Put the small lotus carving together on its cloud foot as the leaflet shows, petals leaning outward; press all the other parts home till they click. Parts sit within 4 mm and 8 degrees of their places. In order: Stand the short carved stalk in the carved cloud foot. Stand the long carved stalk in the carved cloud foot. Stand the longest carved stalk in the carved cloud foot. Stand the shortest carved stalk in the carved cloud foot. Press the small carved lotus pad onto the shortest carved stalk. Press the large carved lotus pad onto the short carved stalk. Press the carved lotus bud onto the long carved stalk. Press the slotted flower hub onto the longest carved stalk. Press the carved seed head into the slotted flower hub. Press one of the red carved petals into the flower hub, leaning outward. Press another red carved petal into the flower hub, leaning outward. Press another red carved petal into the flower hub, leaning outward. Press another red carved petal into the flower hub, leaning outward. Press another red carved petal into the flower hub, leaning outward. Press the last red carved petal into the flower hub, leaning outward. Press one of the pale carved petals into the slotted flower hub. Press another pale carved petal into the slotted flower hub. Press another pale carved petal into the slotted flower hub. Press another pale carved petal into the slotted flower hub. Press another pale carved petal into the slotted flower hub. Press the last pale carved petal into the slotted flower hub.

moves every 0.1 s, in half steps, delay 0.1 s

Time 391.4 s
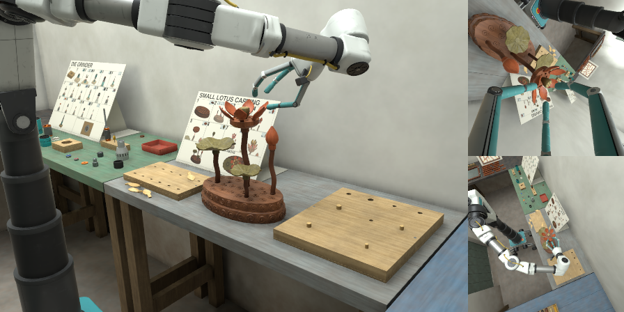C518 R519555532441557557455418536049t500469700i527515699m473515700e478504456

R449462542517468457500
R435468554522456444500i501501500
R427478565525448439500
R423488570525442436500
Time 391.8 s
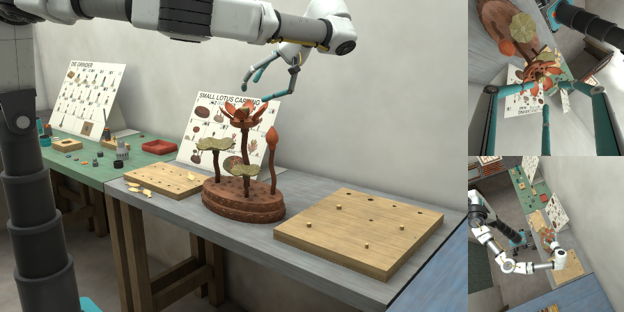C518 R512550538446566552432429518059t500464700i531518699m469518700e476500450

R423498570524438437500
R423500570522436439500
R422502572520434439500
R422502572517432441500
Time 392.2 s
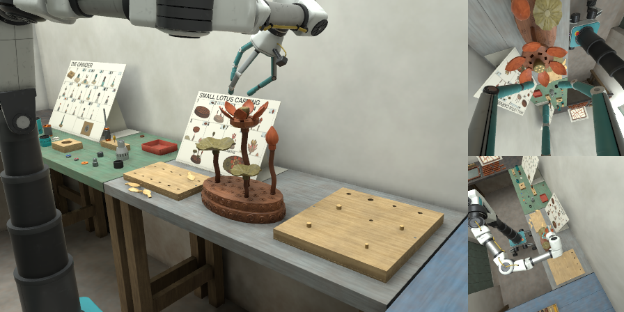C518 R500551549455578544411458483059t500464700i531518699m469518700e476498448

R421506570515428443500
R421510570514426447500e517494539
R422516572511424449500
R421528570508424449500
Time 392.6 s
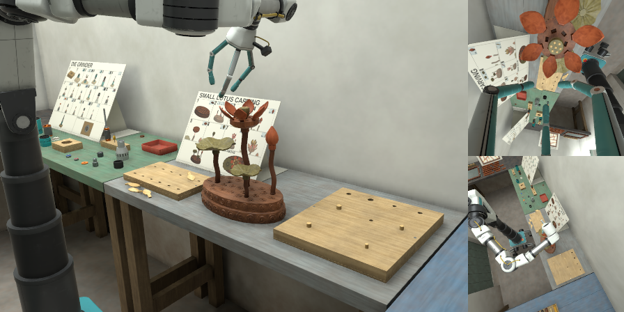C518 R489553560465587535418489445059t500464700i531518699m469518700e478498453

R423546570505422452500
R424568568503424456500
R429590565502426460500
R432610559499432466500
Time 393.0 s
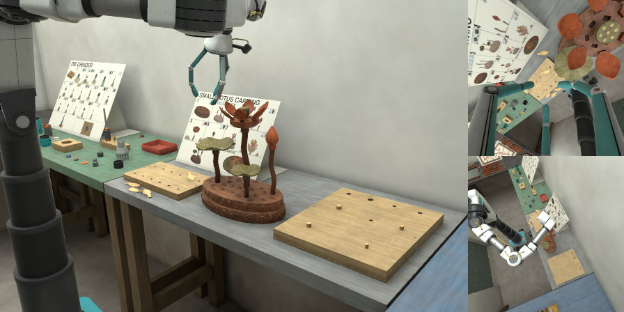C518 R478562571477594524449509415059t500464700i531518699m469518700e482499464

R438626554496436469500
R444636549496442472500
R448642547495444474500
R450646543495448477500e492552580
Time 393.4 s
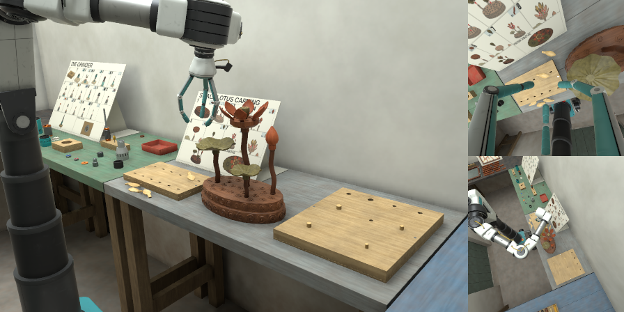C518 R469583579486598515484513402059t500464700i531518699m469518700e483506478

R452646542495450480500
R454644539494452481500
R457636536494456484500
R462624532493462487500
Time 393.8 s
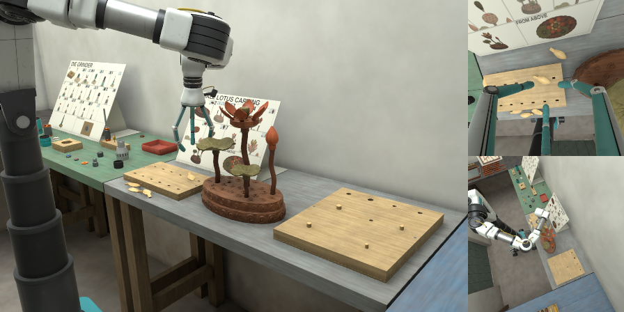C518 R462607586493599509514510401059t500464700i531518699m469518700e482514492

R472594523495472488500
R480566513498482491500
R490534507
hold
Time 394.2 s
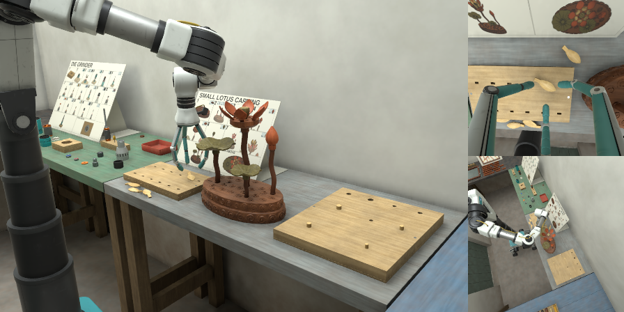C518 R458622589498600505530505405059t500464700i531518699m469518700e478522503

hold
R497500500
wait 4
R500498500
hold
hold
